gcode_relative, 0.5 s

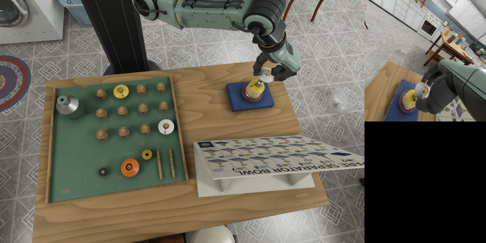R 495 544 170, -1 -1 -100, 23 97 -1, 49, tips 20 21 149, 31 89 150, 8 90 150, -13 51 67. Base. Camera 821 172 707, -34 11 -94, 15 99 6

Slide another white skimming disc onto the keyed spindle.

G91 G1 X0.4 Y0.3 Z-35.0 A0.0 B-0.2 C0.1 S34.1
